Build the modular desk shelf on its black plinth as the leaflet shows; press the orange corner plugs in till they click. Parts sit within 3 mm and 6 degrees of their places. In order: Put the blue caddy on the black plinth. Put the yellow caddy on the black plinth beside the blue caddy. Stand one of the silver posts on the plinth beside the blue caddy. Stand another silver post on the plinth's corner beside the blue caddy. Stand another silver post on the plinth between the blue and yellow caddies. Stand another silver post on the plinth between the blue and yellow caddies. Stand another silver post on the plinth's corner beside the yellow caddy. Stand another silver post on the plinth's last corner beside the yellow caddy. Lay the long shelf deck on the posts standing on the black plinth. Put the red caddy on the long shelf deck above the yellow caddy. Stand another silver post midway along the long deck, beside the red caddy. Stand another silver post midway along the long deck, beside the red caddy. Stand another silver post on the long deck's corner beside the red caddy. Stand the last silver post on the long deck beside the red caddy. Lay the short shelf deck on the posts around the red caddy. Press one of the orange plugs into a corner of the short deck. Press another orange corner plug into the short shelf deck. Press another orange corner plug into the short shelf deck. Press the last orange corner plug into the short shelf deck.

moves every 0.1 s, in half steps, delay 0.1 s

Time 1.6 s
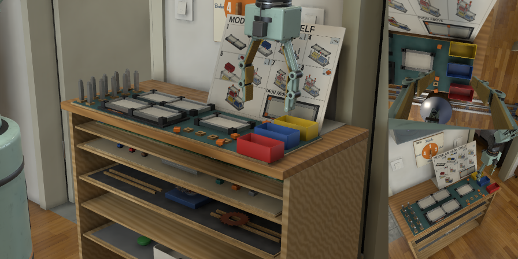C519 R548610632498600500573502431122e484435589

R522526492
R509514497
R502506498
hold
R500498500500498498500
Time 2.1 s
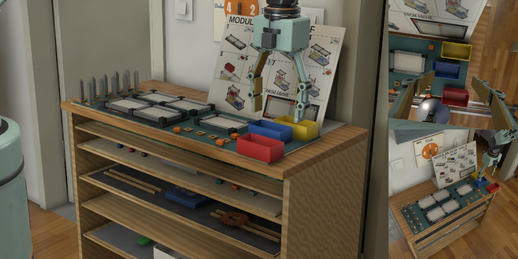C519 R552615630499600500573501431122e489440589

hold
hold
R500502502
R494506511
R488512522
R484520532
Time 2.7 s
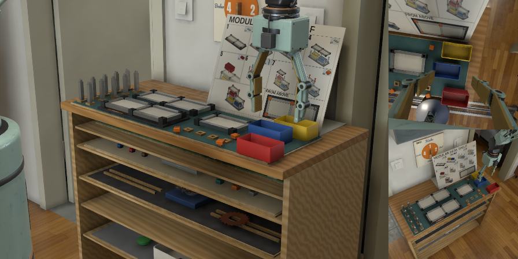C519 R552616631500600500573500432122e489440589

R484524532
R490524521
R497518508
hold
R500502500
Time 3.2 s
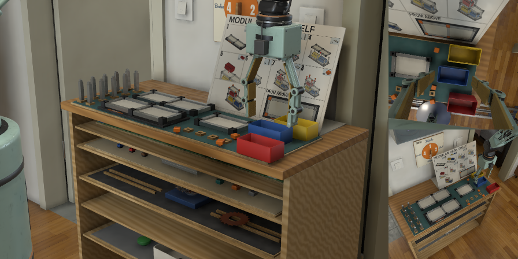C519 R549621637500600500573500432122e489444595

hold
hold
R500510502
R500518502500502500500
R500522502
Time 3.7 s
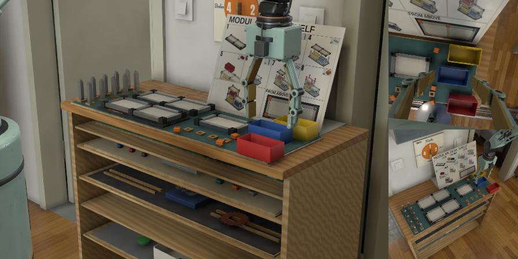C519 R549622637500600500573500432122e489445595

R500516500500500500481
R500510500
R500506500
hold
hold
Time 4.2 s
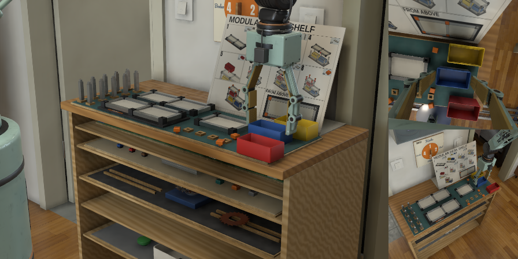C519 R549626637500600500573500432110e491447596

hold
hold
R500500500500500500495
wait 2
R500482500
R495464503
R471454515
R447456533
